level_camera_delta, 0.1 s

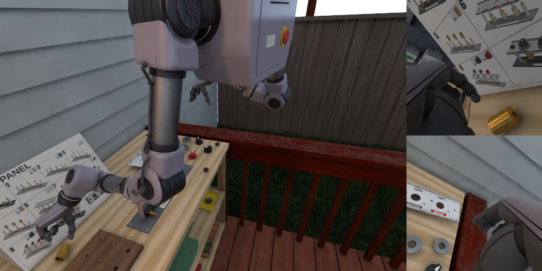R -34 400 1090, 0 100 0, -81 0 58, 96, tips 15 -12 123, 26 105 124, 5 106 125, -16 106 122, -40 102 103. L -492 600 431, 2 96 -29, 97 5 23, 33, tips 15 -13 124, 23 -79 126, 5 -43 74, -11 -40 66, -27 -38 59. Base. Camera 686, -2 49 87, 100 4 0

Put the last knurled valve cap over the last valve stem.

R500500500t500500500 L500520500500500500501t501501500i500500500m500500499r500500499l500500500
